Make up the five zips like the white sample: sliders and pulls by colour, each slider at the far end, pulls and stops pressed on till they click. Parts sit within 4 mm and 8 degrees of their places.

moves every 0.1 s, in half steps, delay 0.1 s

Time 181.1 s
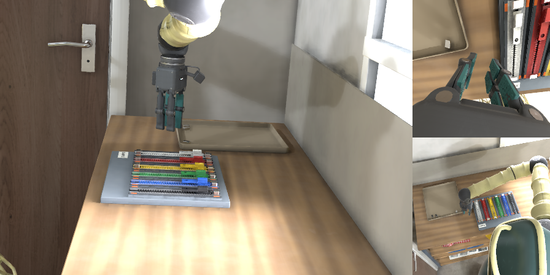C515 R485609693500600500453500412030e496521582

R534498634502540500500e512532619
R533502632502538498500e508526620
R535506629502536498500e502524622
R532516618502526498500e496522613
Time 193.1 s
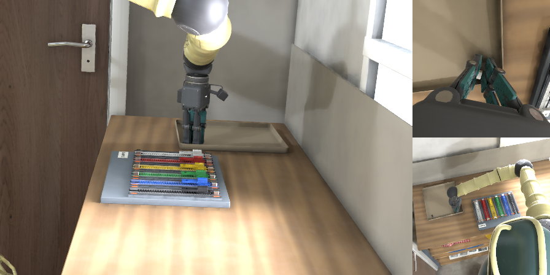C515 R500623705500600500463500407011e497526592

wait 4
R498500500
hold
hold
hold
R498480498
R497458494e503486484
R492442473500506500500e501476462
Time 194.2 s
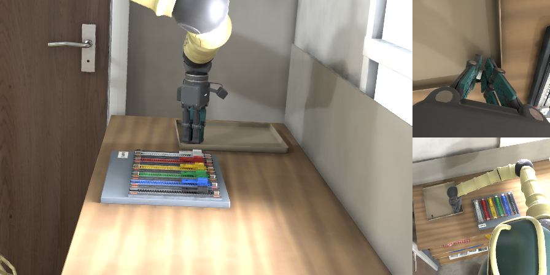C515 R499619704500600500463500407011e497524590

R481442445500512500500e495472436
R472454412500526500500e484474407
R464474385500540500500
R461486373500548500500
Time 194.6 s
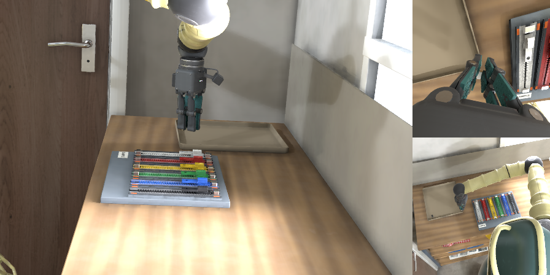C515 R494610687501600500446501416011e494518571

R459494369500550502500
R457500367498550502500e447474376
R457502367498550502500
R459502369500550502500
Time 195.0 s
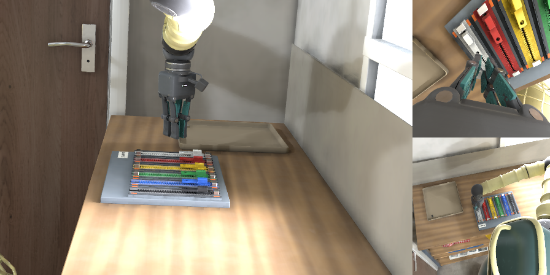C515 R485609659501600500419501441011e483512545

R459500369500550502500
R459500369500550502500
R457502369498548502500
R459504371498546500500
